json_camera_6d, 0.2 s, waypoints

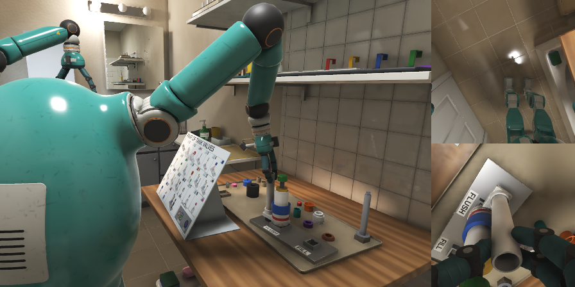R 182 112 900, 21 96 17, 33 -24 91, 14, tips 0 -16 143, 12 15 145, -12 14 146. L -574 -219 1117, -1 98 21, 100 1 0, 126, tips 0 75 145, 12 -74 147, -12 -74 147. Base. Camera 463, 1 -98 -21
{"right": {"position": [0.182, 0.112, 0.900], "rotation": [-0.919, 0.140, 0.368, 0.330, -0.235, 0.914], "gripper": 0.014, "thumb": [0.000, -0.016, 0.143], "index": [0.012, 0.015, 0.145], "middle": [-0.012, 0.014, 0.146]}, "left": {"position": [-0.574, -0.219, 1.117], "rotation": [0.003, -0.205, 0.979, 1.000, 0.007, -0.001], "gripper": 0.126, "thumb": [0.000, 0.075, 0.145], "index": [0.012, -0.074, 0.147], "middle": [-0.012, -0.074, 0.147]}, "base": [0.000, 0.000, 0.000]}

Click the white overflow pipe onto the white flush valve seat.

{"right": {"position": [0.182, 0.110, 0.897], "rotation": [-0.922, 0.133, 0.364, 0.332, -0.215, 0.919], "gripper": 0.000, "thumb": [0.000, -0.016, 0.142], "index": [0.012, 0.014, 0.145], "middle": [-0.012, 0.013, 0.146]}, "left": {"position": [-0.571, -0.220, 1.119], "rotation": [0.001, -0.206, 0.979, 1.000, 0.012, 0.001], "gripper": 0.126, "thumb": [0.000, 0.075, 0.145], "index": [0.012, -0.074, 0.147], "middle": [-0.012, -0.074, 0.147]}, "base": [0.000, 0.000, 0.000]}
